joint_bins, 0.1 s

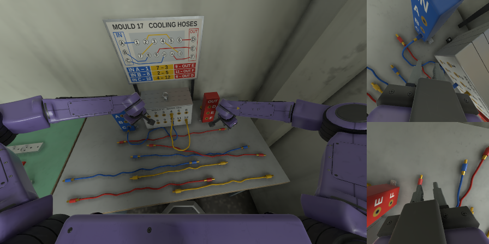R joints 106 39 53 97 53 86 -86, 556 -265 951, 20 -34 -92, -85 -53 1, 28. L joints 117 46 53 111 52 86 -88, 537 248 1020, 32 25 -91, 77 -63 9, 31. Torso joints 829. Base. Head 0 52. Camera 125 0 1538, 62 0 -79, 0 -100 0

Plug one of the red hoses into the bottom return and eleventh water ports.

124 124 129 120 129 129 133 77 128 132 125 127 127 133 133 85 128 128 128 128 128 128
